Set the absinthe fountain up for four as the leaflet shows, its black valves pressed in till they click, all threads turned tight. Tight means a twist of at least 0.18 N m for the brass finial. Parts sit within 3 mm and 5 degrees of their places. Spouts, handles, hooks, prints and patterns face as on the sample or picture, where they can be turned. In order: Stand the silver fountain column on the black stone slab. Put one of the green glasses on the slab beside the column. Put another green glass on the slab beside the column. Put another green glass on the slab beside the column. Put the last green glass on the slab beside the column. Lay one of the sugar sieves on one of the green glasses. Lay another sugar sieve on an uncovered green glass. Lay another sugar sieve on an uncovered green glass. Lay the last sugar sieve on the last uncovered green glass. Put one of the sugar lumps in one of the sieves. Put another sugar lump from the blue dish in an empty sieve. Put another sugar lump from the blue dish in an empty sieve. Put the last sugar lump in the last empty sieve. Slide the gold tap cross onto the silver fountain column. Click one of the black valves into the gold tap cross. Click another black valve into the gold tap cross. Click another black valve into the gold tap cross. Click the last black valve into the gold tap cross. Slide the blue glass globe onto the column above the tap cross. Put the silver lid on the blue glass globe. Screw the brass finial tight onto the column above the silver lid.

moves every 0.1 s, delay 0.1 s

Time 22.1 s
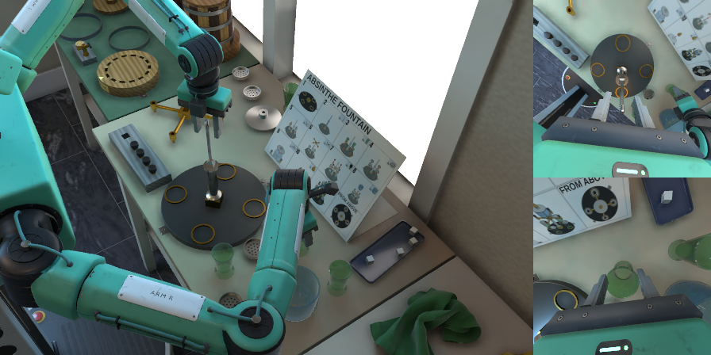C549 R519779440517598509547500412054e491714345 L462724473500600502593501464040e396649537

R497485500 L498480500
R490480501 L499471502500501499500
R481478502 L501468506500503499500
R471480504 L509479519502506498500e495499504
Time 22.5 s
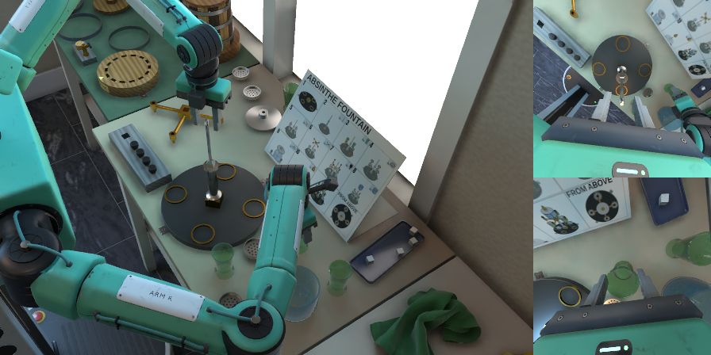C549 R518775440517598509547500412054e491712344 L462718474500600502593501464040e394646537

R464483505 L517495534503509497500e497506509
R461487506 L522508543503511496500e500514515
R460488506 L524515546503511496500e502519517
R459489505 L524517546504511496500e503520516
